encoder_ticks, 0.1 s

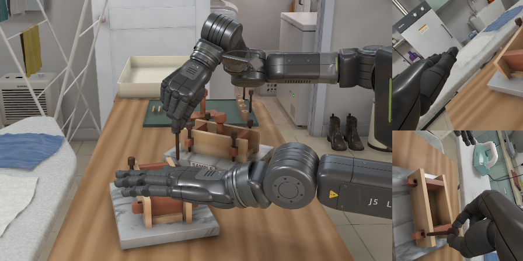R joints 93 27 -60 90 62 -81 4, 609 -80 166, 26 -17 -95, 68 73 5, 3, tips 15 34 124, 16 59 125, 6 45 63, -10 42 56, -21 42 51. L joints 96 51 -87 83 96 -26 -9, 680 195 109, 39 -29 -87, -70 52 -49, 29, tips 55 -104 74, 26 -141 101, 4 -155 100, -17 -145 97, -40 -123 85. Torso joints 205. Base. Camera 806 837 506, -23 -91 -35, -97 25 0
3103,2359,1363,3075,2757,1132,2093,3,15,34,124,16,59,125,6,45,63,-10,42,56,-21,42,51,3136,2623,1061,2995,3144,1756,1950,29,55,-104,74,26,-141,101,4,-155,100,-17,-145,97,-40,-123,85,205,0,0,2048

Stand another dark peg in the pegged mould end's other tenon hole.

3113,2366,1341,3085,2754,1146,2104,0,16,46,120,17,48,121,6,46,63,-11,42,56,-21,41,52,3141,2624,1062,2998,3142,1753,1954,30,55,-104,74,26,-143,97,4,-156,100,-17,-145,97,-40,-122,86,203,0,0,2048
